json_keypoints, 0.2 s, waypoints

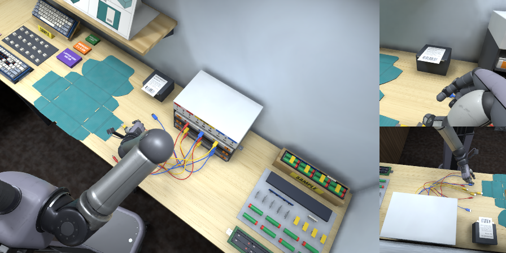R 475 -57 141, 28 64 -71, 92 -40 0, 13, tips 13 21 104, 12 58 105, 5 36 62, -8 34 55. Base. Camera 81 -424 1130, 44 12 -89, 36 -93 5
{"arm": {"points": [441.7, -134.3, 226.5, 459.9, -50.7, 140.8, 490.4, -64.0, 140.7], "thumb": [12.9, 21.3, 104.1], "index": [12.4, 58.1, 104.8], "middle": [5.3, 36.1, 61.7], "ring": [-8.2, 34.0, 55.2]}, "base": [0.0, 0.0, 0.000]}

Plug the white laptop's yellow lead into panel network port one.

{"arm": {"points": [450.2, -136.8, 167.8, 468.7, -53.3, 82.1, 498.8, -66.4, 82.0], "thumb": [12.7, 21.3, 104.1], "index": [12.3, 57.8, 104.8], "middle": [5.7, 35.9, 61.5], "ring": [-8.2, 34.0, 55.3]}}
